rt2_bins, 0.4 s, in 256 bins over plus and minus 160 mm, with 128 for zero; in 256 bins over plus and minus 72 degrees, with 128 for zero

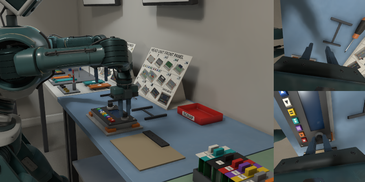R 443 -27 68, 0 0 -100, 98 21 0, 22. L 403 351 130, 0 1 -100, 97 25 0, 43. Base. Camera 180 -1195 507, 25 93 -27, 96 -26 0

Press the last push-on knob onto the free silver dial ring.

0 128 128 120 128 128 128 255 128 128 128 128 128 128 156 128 128 128
